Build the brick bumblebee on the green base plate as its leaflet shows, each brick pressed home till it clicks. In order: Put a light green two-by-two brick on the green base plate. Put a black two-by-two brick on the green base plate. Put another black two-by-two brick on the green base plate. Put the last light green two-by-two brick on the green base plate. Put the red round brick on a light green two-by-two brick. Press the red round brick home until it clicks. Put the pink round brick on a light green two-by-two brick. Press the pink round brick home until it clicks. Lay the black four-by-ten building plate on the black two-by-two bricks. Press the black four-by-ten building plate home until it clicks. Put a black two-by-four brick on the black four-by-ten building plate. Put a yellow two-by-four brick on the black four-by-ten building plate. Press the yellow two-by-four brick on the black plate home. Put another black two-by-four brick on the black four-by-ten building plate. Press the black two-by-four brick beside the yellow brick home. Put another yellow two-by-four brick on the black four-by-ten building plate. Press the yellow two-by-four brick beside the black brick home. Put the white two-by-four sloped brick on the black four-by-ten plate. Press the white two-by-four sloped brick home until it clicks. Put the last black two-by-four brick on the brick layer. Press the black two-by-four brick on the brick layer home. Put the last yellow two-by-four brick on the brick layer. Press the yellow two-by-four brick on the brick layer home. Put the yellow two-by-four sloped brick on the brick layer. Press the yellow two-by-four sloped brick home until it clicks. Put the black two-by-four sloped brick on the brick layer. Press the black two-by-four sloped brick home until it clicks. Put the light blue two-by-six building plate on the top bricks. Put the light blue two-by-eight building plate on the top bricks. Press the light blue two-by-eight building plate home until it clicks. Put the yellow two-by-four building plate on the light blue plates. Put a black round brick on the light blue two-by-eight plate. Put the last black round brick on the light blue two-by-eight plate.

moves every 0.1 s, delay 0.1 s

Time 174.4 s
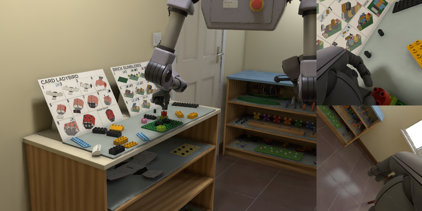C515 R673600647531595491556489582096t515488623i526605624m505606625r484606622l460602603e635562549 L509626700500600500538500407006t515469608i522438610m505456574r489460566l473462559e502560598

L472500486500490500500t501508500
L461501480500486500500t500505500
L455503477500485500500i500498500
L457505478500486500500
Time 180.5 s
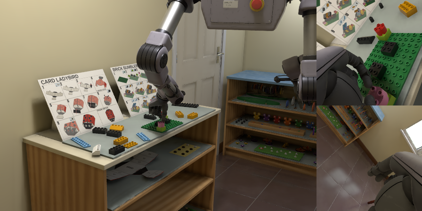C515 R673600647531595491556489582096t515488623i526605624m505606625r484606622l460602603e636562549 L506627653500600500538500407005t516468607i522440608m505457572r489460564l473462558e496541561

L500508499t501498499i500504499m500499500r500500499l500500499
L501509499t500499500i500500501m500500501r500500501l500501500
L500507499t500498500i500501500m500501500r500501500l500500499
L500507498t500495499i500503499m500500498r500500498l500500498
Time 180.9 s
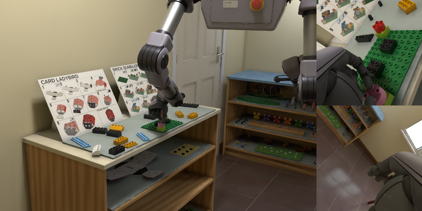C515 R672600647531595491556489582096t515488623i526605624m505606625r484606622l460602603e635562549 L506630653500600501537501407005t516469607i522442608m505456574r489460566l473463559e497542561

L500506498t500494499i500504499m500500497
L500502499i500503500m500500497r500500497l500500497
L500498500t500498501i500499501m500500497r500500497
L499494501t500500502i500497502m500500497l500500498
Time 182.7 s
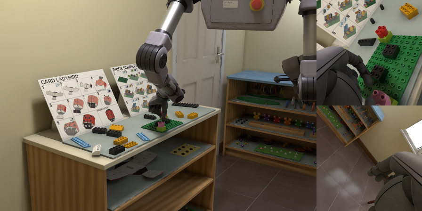C515 R672600647530595491556489582096t515488623i526605624m505606625r484606622l460602603e636562549 L506625655500600500538500407010t515471608i522436610m505457574r489460566l473462560e496541561

L509500548500497500500t500504500
L510500557500496500500
L510500559500496500500
L511499560500496500500
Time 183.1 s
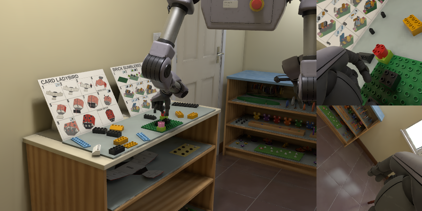C515 R672600647531595491556489582096t515488623i526605624m505606625r484606622l460602603e635562549 L510626676500600500543500410018t515477609i523430610m505457574r489460566l473462560e500552575

L511499559500496501500
L511500558500496501500
L512500559500496500500
L511501560500496500500
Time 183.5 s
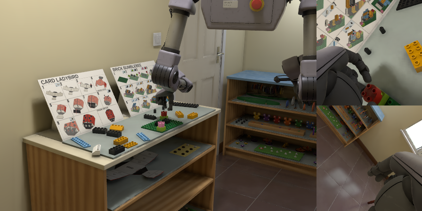C515 R672600647531595491556489582096t515488623i526605624m505606625r484606622l460602603e635562549 L515626701500600500548500412018t515477608i523430610m505457574r489460566l473462560e509561597

L510503559500496500500
L510507558500496500500
L511510559501496500500
L510511557501496500500
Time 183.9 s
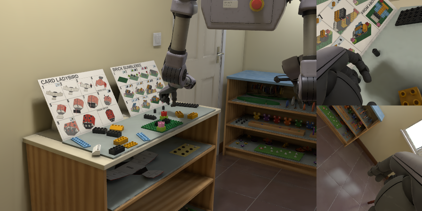C515 R673600647531595492556489582096t515488623i526605624m505606625r484606622l460602603e635562549 L519628726500600499553499415018t515477608i523430610m505457574r489460566l473462560e519563623

L510511554501496500500
L507509540500497501500
L505506525500498501500
L502504510
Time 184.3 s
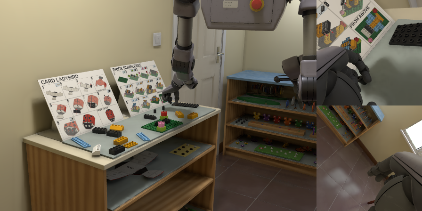C515 R673600647531595492556489582096t515488623i526605624m505606625r484606622l460602603e635562549 L523632746500600499557499418018t515477608i523430610m505457574r489460566l473462560e530556648

hold
hold
hold
B504499500
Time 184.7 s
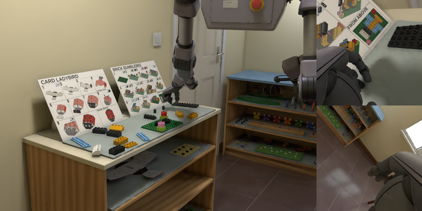C515 R672600647531595491556489582096t515488623i526605624m505606625r484606622l460602603e635562549 L523633748500600500557500418018t515477608i523430610m505457574r489460566l473462560e532554652

B515496500
B530492501
B543489501
B552487501
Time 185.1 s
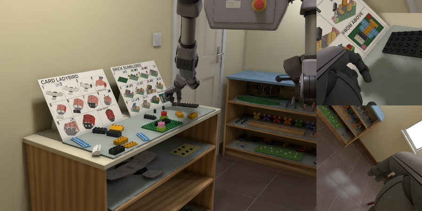C515 R677601653531595491556489582096t515488623i526605624m505606625r484606622l460602603e639562554 L528633754500600500557500418018t515477608i523430610m505457574r489460566l473462560e535554657

B555486501
B553486501
B545488501
B532492501
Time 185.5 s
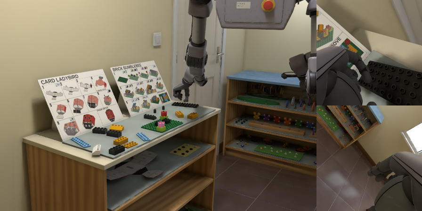C515 R691600674531595492556489582096t515488623i526605624m505606625r484606622l460602603e652562573 L541632774500600500558500418018t515477608i523430610m505457574r489460566l473462560e548554676

L498501497500500500500 B515496500
hold
hold
hold
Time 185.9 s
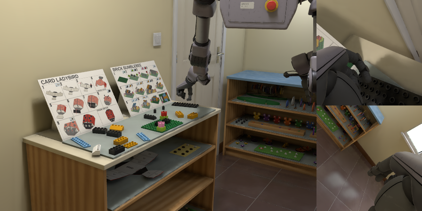C515 R694600678530595491556490582096t515488623i526605624m505606625r484606622l460602603e658562580 L544633779500600500558500418018t515477608i523430610m505457574r489460566l473462560e554554683

hold
hold
hold
hold
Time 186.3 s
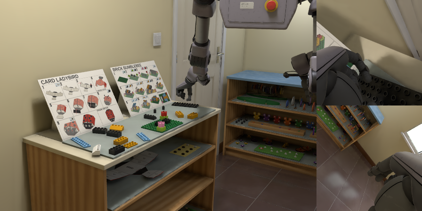C515 R694600678531595492556489582096t515488623i526605624m505606625r484606622l460602603e657562580 L544632778500600500558500418018t515477608i523430610m505457574r489460566l473462560e553554682

L500500501
L500501501
L500502501
L500503501
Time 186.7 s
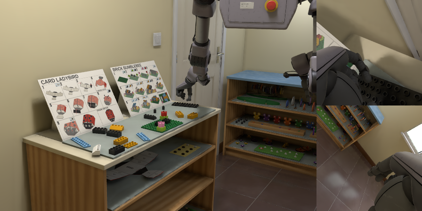C515 R694600678531595492556489582096t515488623i526605624m505606625r484606622l460602603e657562580 L544633779500600500558500418018t515477608i523430610m505457574r489460566l473462560e553554683

L500508501
L500514501
L500514500
L500511500t501498500i500502500
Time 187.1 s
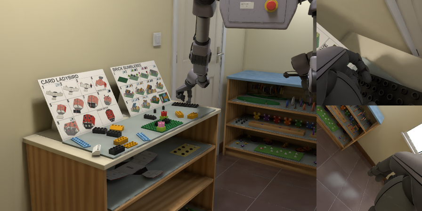C515 R694600678531595492556489582096t515488623i526605624m505606625r484606622l460602603e657562580 L544637779500600500558500418018t515477608i523430610m505457574r489460566l473462560e555552686

L500506500t501495500i500505500
L500503500t500495500
Lt500497500i500505500
Lt500500499i500502499
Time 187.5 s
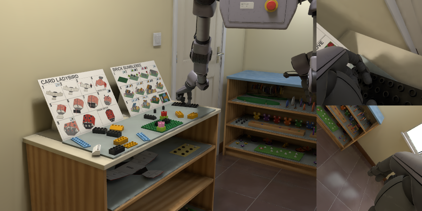C515 R694600678531595492556489582096t515488623i526605624m505606625r484606622l460602603e657562580 L544639779500600500558500418014t515474609i523434610m505457574r489460566l473462560e556551688

Lt501496498i500506497m500500498r500500498l500500498
Lt501491496i499509495m500500497r500500497
L500497500t501490496i499510495m500500497l500500497
L500493500t501488496i499511495m500500497r500500497
L500487498500498500500t502488496m500500497r500500497l500500498
L499484494500495500500m500500497l500500498
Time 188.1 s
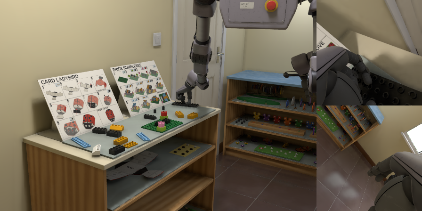C515 R694600678531595492556489582096t515488623i526605624m505606625r484606622l460602603e657562580 L544638779500600500558500418014t514475608i523434609m505457571r489460563l473462557e555552687

L498483480500486500500m500500497r500500497l500500498
L497483465500475500500
L496483450500464500500m500500497r500499497l500499498
L496485442500458499500
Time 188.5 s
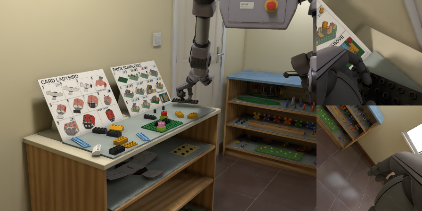C515 R694600678531595492556489582096t515488623i526605624m505606625r484606622l460602603e657562580 L543631771500600500573500432014t514475609i523434609m505456567r489460559l473462555e553557676

L495488441500456500500m500500497r500499498l500499498
L495491444499458500500
L496494458499468500500
L498497473499479500500t503488495m500499499r500499499l500499499
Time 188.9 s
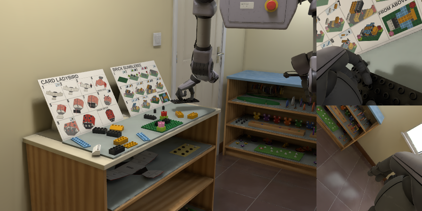C515 R694600678531595491556489582096t515488623i526605624m505606625r484606622l460602603e657562580 L541625747501600501599499485014t514475609i523434609m505456564r488459557l473461552e554562663

L499500487499490500500
hold
hold
hold
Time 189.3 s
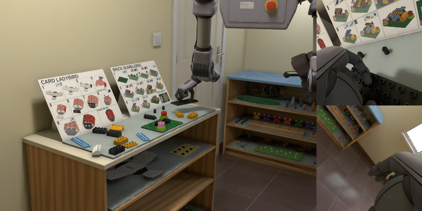C515 R694600678531595492556489582096t515488623i526605624m505606625r484606622l460602603e657562580 L541625740501600501600499505015t515475609i523434610m505455563r488458556l472460551e554563660

B499500501
B492498507
B478495518
B464492532
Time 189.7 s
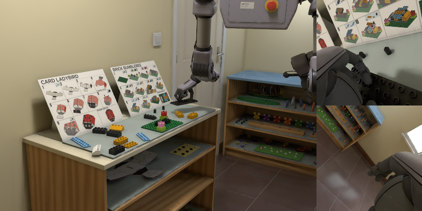C515 R693600678531595492555489583096t515488623i526605624m505606625r484606622l460602603e657562579 L539624738501600501600499506015t515475609i523434610m505455563r488458556l472460551e554563659

B452489542
B444487549
B442486551
B444486549
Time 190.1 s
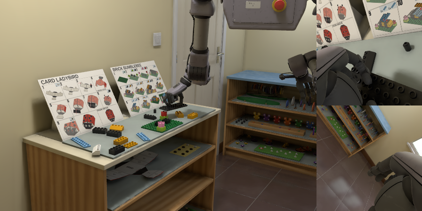C515 R681600667532595496544489589096t515488623i526605624m505606625r484606622l460602603e659562567 L521625707501600501598499518015t515475609i523434610m505455563r488458556l472460551e547563635

B451488543
B462491534
B476494523
hold
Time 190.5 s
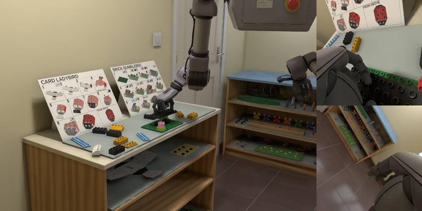C515 R673601656532595499533490594096t515488623i526605624m505606625r484606622l460602603e662562553 L509625676501600501595499530015t515475609i523434610m505455563r488458556l472460551e542563606

hold
hold
hold
hold
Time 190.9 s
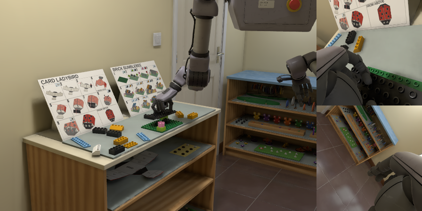C515 R672600657532595500532489594096t515488623i526605624m505606625r484606622l460602603e663562552 L508625676501600501595499531015t515475609i523434610m505455563r488458556l472460551e542563603

hold
hold
L501501500
L501503500500501500500
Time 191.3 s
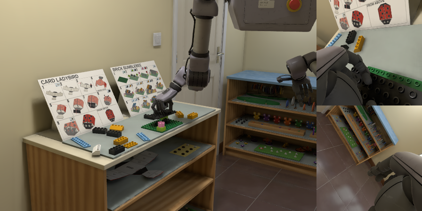C515 R672600656532595500532489594096t515488623i526605624m505606625r484606622l460602603e663562552 L508625676501600501595499531015t515475609i523434610m505455563r488458556l472460551e542563603

L501506500
L500509500
L500512500
L500513500
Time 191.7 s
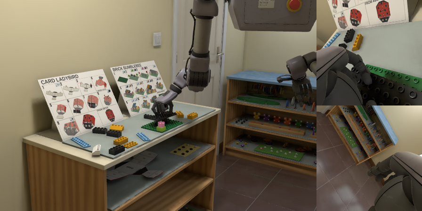C515 R672600656532595500532489594096t515488623i526605624m505606625r484606622l460602603e663562552 L508628675501600501595499530015t515475609i523434610m505455563r488458556l472460551e542563603

L500509500501498500500
L500506500501496500500
L501506500
L501507499
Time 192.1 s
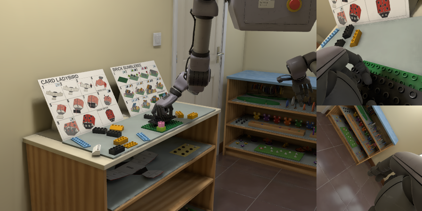C515 R672600656532595500532489594096t515488623i526605624m505606625r484606622l460602603e663562552 L509632676501600502594499533015t515475609i523434610m505455563r488458556l472460551e543562604

L501505499
L501505499t504488496r500499500l500499499
L501505499499500500500
hold
hold
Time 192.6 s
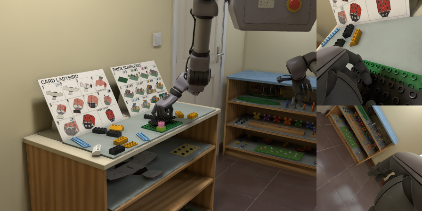C515 R672600656532595500532489594096t515488623i526605624m505606625r484606622l460602603e663562552 L509632676500600502594499533015t515475608i523434609m505455563r488457556l472460551e543562605

L501503499t503491497i499508497
L500501500500500500500t501497499i500503499
L500497500t500501500i500499500
L500493500t501498500i500501500m500501511r500503510l501503509
L500492500499497500500t501494498i500505498m500501509r500503508l501503507
L500497500498495500500t501490497i499509496m500500504r500501504l500501503
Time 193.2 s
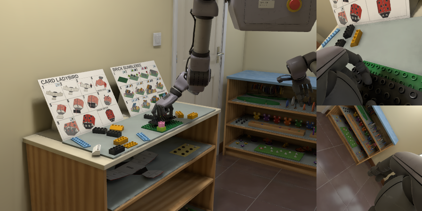C515 R672600656532595500532489594096t515488623i526605624m505606625r484606622l460602603e663562552 L509631676500600502594499533014t515475608i523434609m505456565r488458558l472461552e543562605

L500500500t501490497i499509496m500500497r500500497l500500498
L500503500t500502502i500499502m500500503r500500503l500500503
L501509499t499502503i500497504
L502514498t500502501i500500502m500500504r500500503l500500503
